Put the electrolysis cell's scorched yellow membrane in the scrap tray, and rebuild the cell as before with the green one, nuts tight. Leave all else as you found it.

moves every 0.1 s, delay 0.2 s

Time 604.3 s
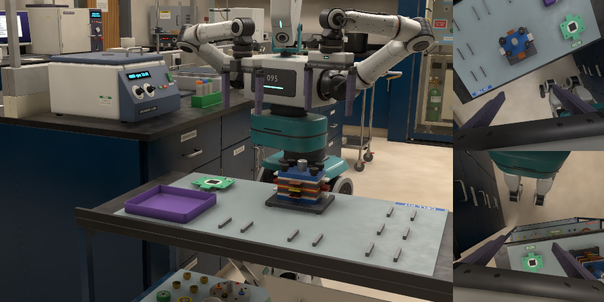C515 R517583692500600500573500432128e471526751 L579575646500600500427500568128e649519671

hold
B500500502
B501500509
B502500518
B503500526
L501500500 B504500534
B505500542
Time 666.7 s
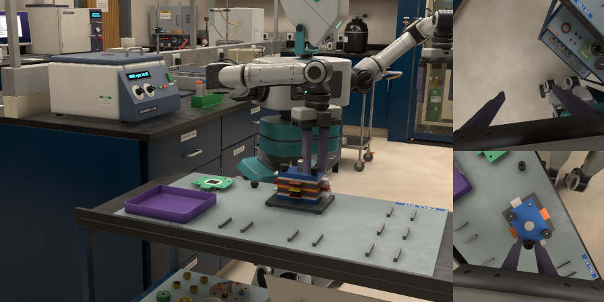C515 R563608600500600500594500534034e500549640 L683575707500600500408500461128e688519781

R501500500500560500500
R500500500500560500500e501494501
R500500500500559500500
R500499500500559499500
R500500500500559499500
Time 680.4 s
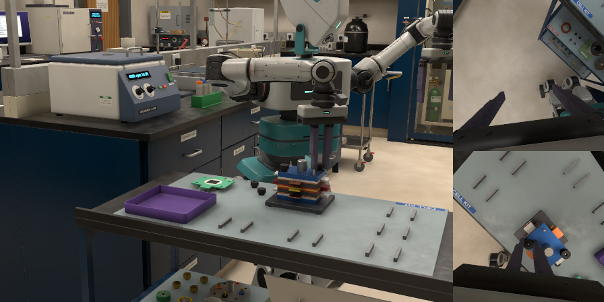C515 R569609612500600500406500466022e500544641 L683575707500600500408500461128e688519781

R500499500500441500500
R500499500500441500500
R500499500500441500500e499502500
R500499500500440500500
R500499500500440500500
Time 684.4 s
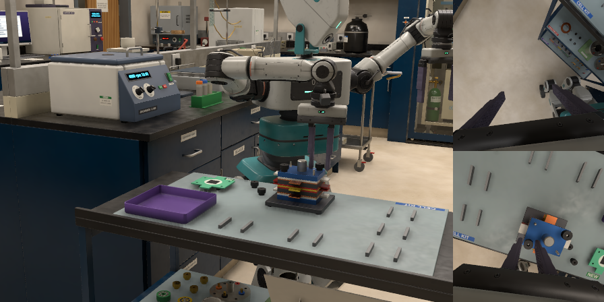C515 R569609612500600500407500537033e500542642 L683575707500600500408500461128e688519781

R500500500500560500500
R500500500500556500481e501492503
R500500500500534500500
R500500500500512500500
hold
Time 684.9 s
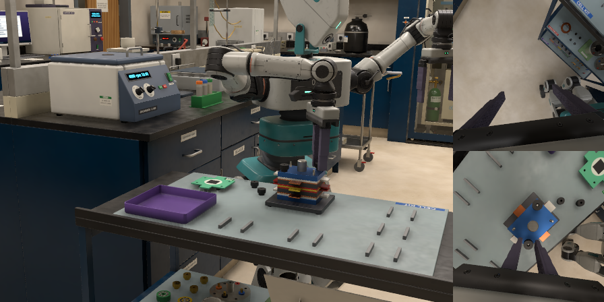C515 R569608612500600500491500600033e500538643 L683575707500600500408500461128e688519781

hold
hold
hold
hold
R500500500500475500500
R500500500500450500500
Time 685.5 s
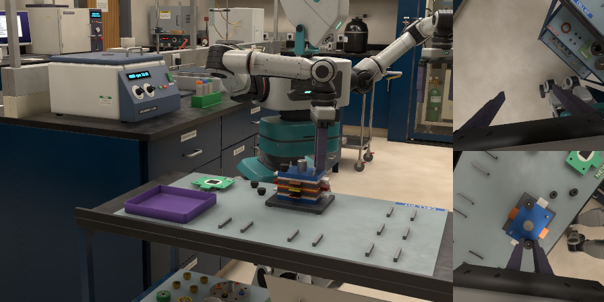C515 R569609612500600500501500600023e500538643 L683575707500600500408500461128e688519781

R500500500500441500500
R500499500500441500500
R500499500500441500500e498504499
R500499500500441500500
R500499500500440500500
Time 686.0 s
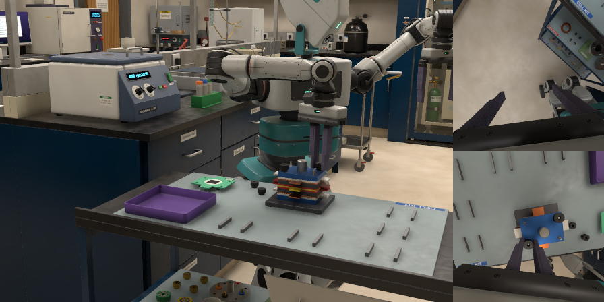C515 R569608612500600500421500561023e500541642 L683575707500600500408500461128e688519781

R500499500500440500500
R500499500500441500500
R500499500500441500500e501502499
R500499500500441500500
R500499500500441500500
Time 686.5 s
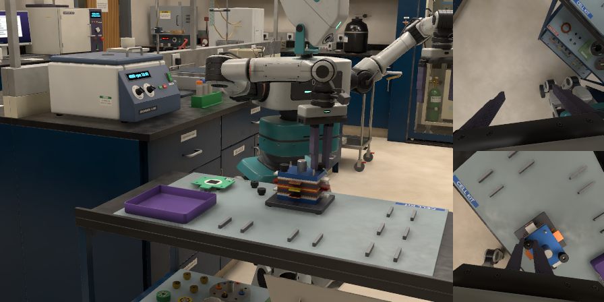C515 R569608612500600500411500455023e499544641 L683575707500600500408500461128e688519781

R499499500499440500500
R499499500499440500500
R499499500500441500500e499502500
R499499500500441500500
R499499500500441500500
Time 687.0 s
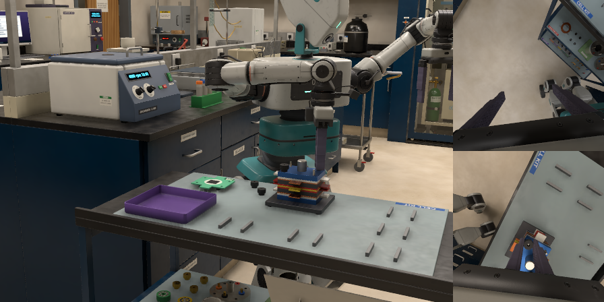C515 R569608612500600500502500400023e499547641 L683575707500600500408500461128e688519781

R499499500499441500500
R499499500499440500500
R499499500499440500500e501502499
R500499500500441500500
R500499500500441500500
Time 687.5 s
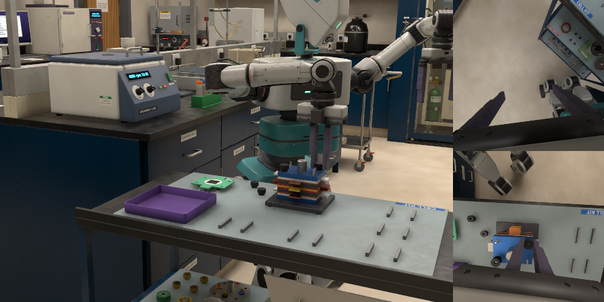C515 R569608612500600500591500458023e499549640 L683575707500600500408500461128e688519781

R500499500499441500500
R500499500499445500510e500500500
R500499500500465500500
hold
hold
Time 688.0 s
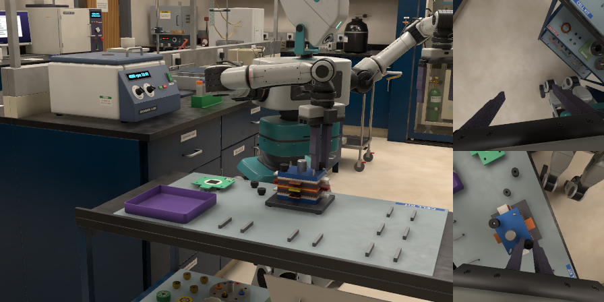C515 R569608612500600500582500558023e499551640 L683575707500600500408500461128e688519781

R500500500500504500500
R500501500500525500500
R500501500500547500500
R500500500500557500500
R500500500500559500500
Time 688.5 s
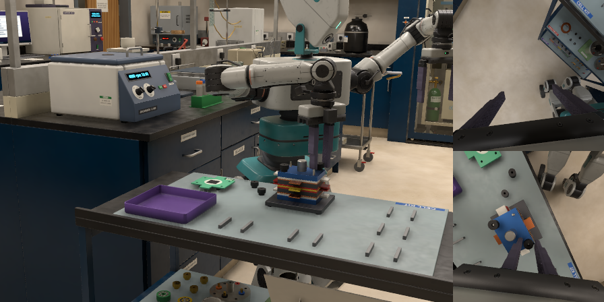C515 R569608612500600500592500539033e499551640 L683575707500600500408500461128e688519781

R500500500500559500500e500494501
R500500500501559500500
R500500500500559500500
R500501501500560500500
R500500501500560500500e499494502
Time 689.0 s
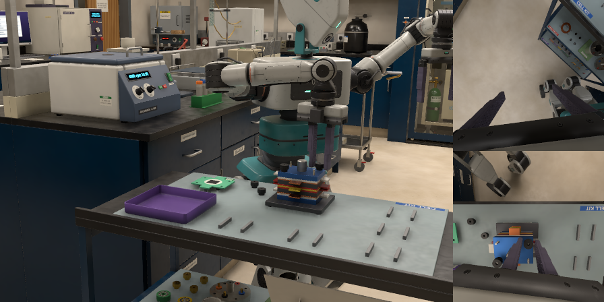C515 R569608612500600500576500435033e499549640 L683575707500600500408500461128e688519781

R500499500500559499500
R500499499500559499500
R500500500500559500500
R500500500500559500500e502493501
R500500500500559500500
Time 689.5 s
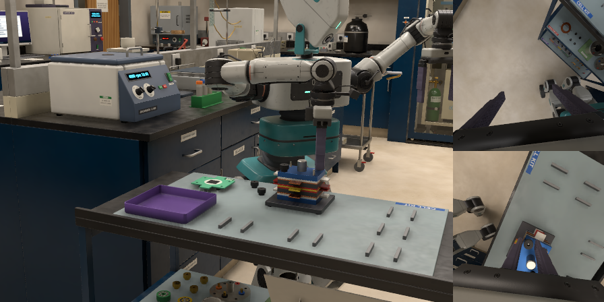C515 R569608612500600500474500403033e499547641 L683575707500600500408500461128e688519781

R500500500500559500500
R500500500500559500500
R500500500500559500500
R500500500500560500500e501492502
R500500500500560500500
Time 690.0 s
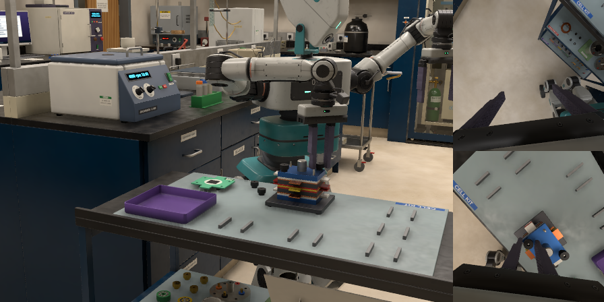C515 R569608612500600500402500481033e500544641 L683575707500600500408500461128e688519781

R500500500500559499500
R500500500500559500500
R500500500500559500500
R500500500500559500500e501491503
R500500500500555500481
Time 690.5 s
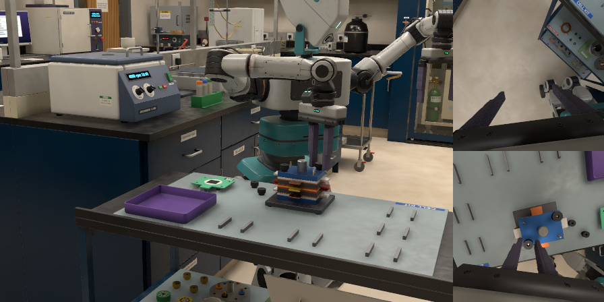C515 R569608612500600500441500580033e500541642 L683575707500600500408500461128e688519781

R500499500500535500500
hold
hold
hold
hold
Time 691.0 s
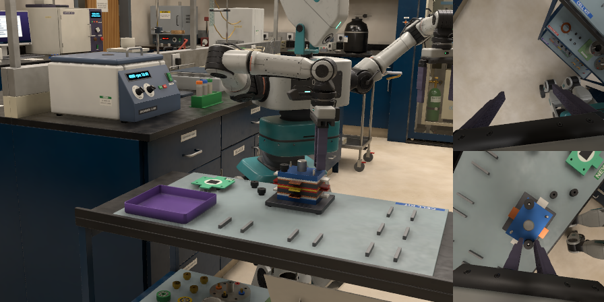C515 R569608612500600500501500600024e500538643 L683575707500600500408500461128e688519781

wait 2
R500500500500475500500
R500500500500450500500
R500500500500442500500
R500500500500441500500
R500500500500441500500e499504499
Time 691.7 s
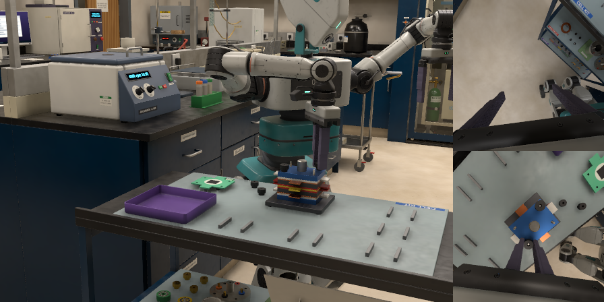C515 R569608612500600500464500593024e500539643 L683575707500600500408500461128e688519781

R500500500500441500500
R500500500500441500500
R500500500500441500500
R500500500500440500500
R500500500499440500500e500503499
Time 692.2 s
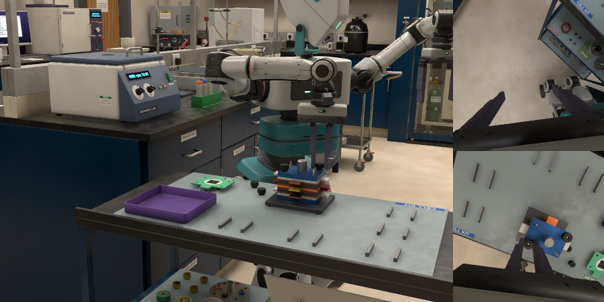C515 R569608612500600500400500509024e500543642 L683575707500600500408500461128e688519781

R500500500499441500500
R500500500500441500500
R500500500500441500500
R500500500500441500500
R500500500500440500500e499502500
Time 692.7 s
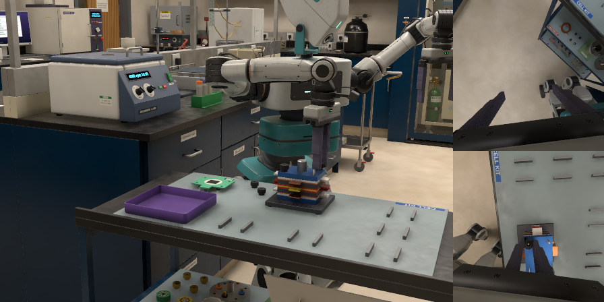C515 R569608612500600500448500414024e499546641 L683575707500600500408500461128e688519781

R500500500500440500500
R500500500500441500500
R500500500499441500500
R500500500499441500500
R500500500500441500500e499502500
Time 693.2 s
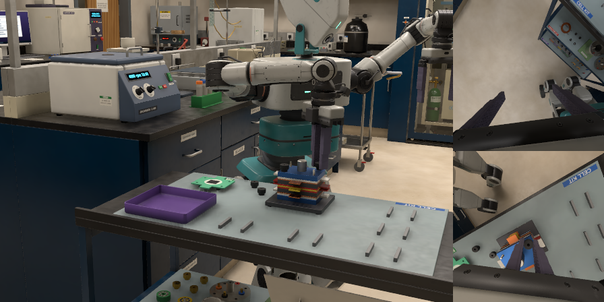C515 R569608612500600500555500416024e500548640 L683575707500600500408500461128e688519781

R500500500500440500500
R500500500500440500500
R500500500500441500500
R500500500500445500510
R500500500500465500500
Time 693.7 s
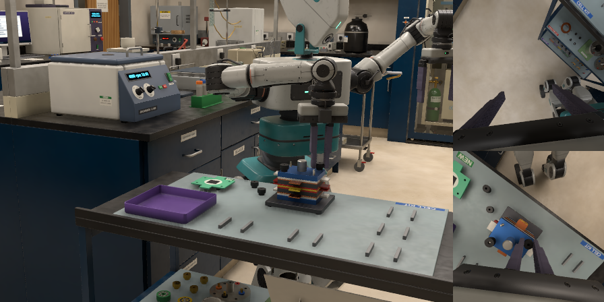C515 R569608612500600500599500513024e500550640 L683575707500600500408500461128e688519781

hold
hold
R500500500500504500500
R500500500500525500500e499495501
R500500500500547500500
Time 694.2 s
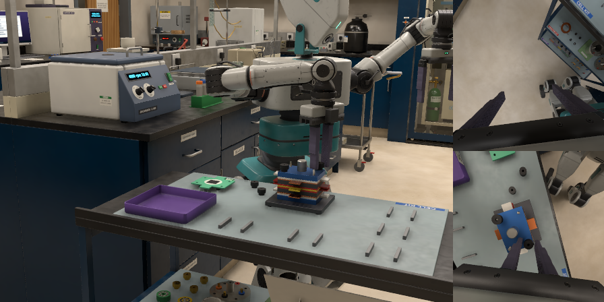C515 R569608612500600500579500562034e500552640 L683575707500600500408500461128e688519781

R500500500500557500500
R500500500500559500500
R500500500500560500500e500496501
R500500500500560499500
R500500500500559499500
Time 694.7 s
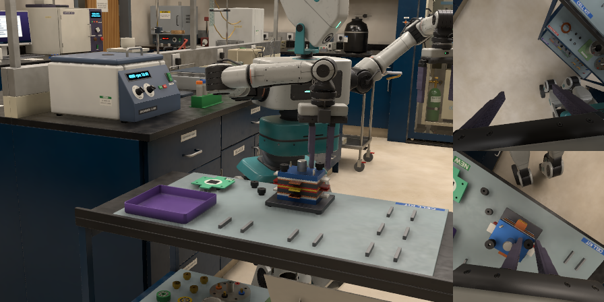C515 R569608612500600500600500497034e500550640 L683575707500600500408500461128e688519781

R500500500500559500500e501494501
R500500500500559500500
R500500500500559500500
R500500500500560500500
R500500500500560499500e500495501
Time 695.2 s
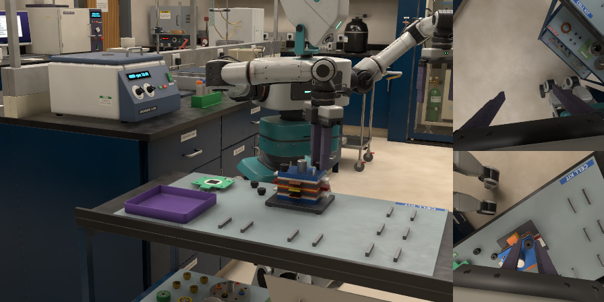C515 R569608612500600500530500405034e500547640 L683575707500600500408500461128e688519781

R500500500500559499500
R500500500500559500500
R500500500500559500500e500493502
R500500500500559500500
R500500500500559500500
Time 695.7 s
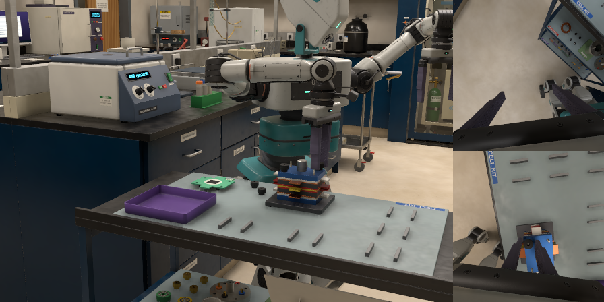C515 R569608612500600500427500432034e499545641 L683575707500600500408500461128e688519781

R500501500500560500500
R500500500500560500500e500493502
R500500500500559500500
R500500500500559500500
R500500500500559500500
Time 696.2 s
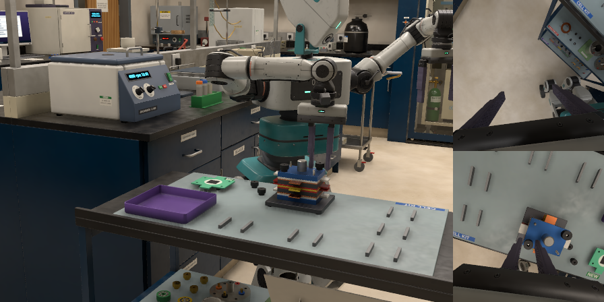C515 R569608612500600500407500537034e500542642 L683575707500600500408500461128e688519781

R500499500500559500500e501491503
R500500500500555500480
R500500500500535500500
hold
hold
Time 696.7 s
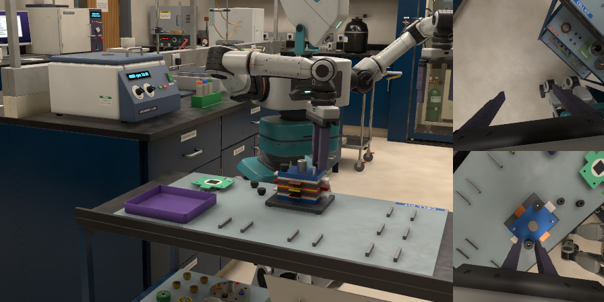C515 R569608612500600500490500599034e500538643 L683575707500600500408500461128e688519781

R500500500500500500500
hold
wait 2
R500500500500475500500
R500500500500450500500
R500500500500442500500
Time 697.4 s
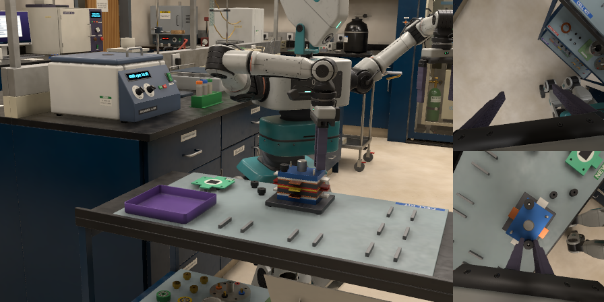C515 R569608612500600500501500600024e500538643 L683575707500600500408500461128e688519781

R500500500500441500500
R500500500500440500500e499504499
R500500500500441500500
R500500500500441500500
R500500500500441500500
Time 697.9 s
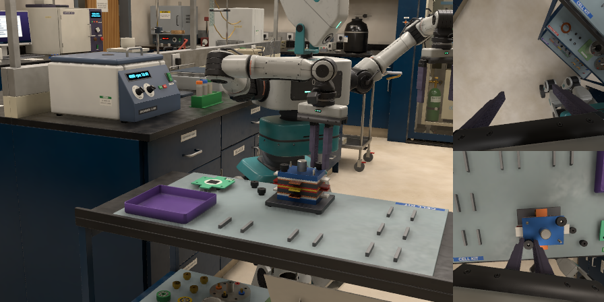C515 R569608612500600500414500552024e500541642 L683575707500600500408500461128e688519781

R500500500500441500500
R500500500500440500500e500504499
R500500500500440500500
R500500500500441500500
R500500500500441500500
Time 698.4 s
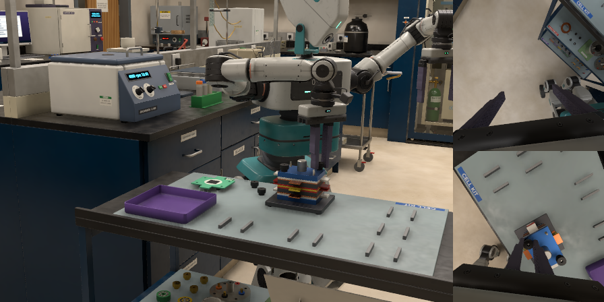C515 R569608612500600500416500445024e500545641 L683575707500600500408500461128e688519781

R500500500500441500500e499502500
R500500500500441500500
R500500500500440500500
R500500500500440500500
R500500500500441500500
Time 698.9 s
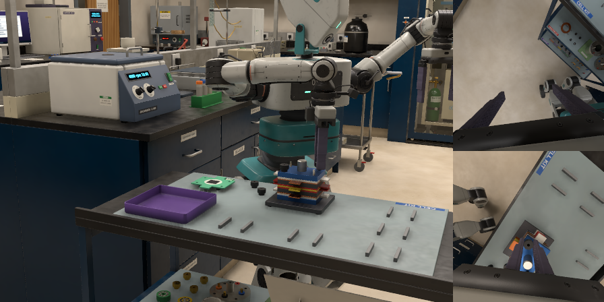C515 R569608612500600500512500401024e500547641 L683575707500600500408500461128e688519781

R500500500500441500500e498502500
R500500500500440499500
R500500500500440499500
R500500500500441500500
R500500500500441500500
